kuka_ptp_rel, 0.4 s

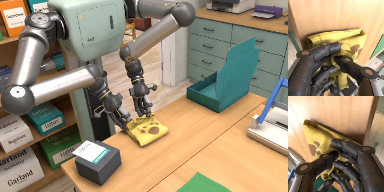R joints 63 42 -97 140 -66 -72 -16, 400 -87 40, 61 23 -75, -77 -1 -63, 0, tips 0 -4 142, 23 1 143, 0 12 148, -23 1 144. L joints 95 3 -126 132 -74 -58 37, 410 11 43, 61 -23 -76, 78 -1 63, 0, tips 0 5 142, 23 -1 143, 0 -13 148, -23 0 144. Torso joints 792. Base. Camera 1128 -559 706, -67 52 -52, 65 76 -7

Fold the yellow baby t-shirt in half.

R: PTP_REL {A1 11.13, A2 -3.70, A3 -6.61, A4 0.05, A5 -6.34, A6 10.73, A7 15.15}
R: GRIP(8.1)
R: SET_thumb({thumb_x 0.0, thumb_y -16.8, thumb_z 5.2})
R: SET_index({index_x 0.0, index_y 9.3, index_z 2.8})
R: SET_middle({middle_x 0.0, middle_y 9.4, middle_z 1.9})
R: SET_ring({ring_x 0.0, ring_y 9.1, ring_z 1.7})
L: PTP_REL {A1 1.70, A2 4.15, A3 2.94, A4 0.16, A5 5.45, A6 7.89, A7 -7.78}
L: GRIP(9.4)
L: SET_thumb({thumb_x 0.0, thumb_y 17.5, thumb_z 6.6})
L: SET_index({index_x 0.0, index_y -10.1, index_z 2.7})
L: SET_middle({middle_x 0.0, middle_y -10.6, middle_z 3.0})
L: SET_ring({ring_x 0.0, ring_y -10.4, ring_z 2.9})
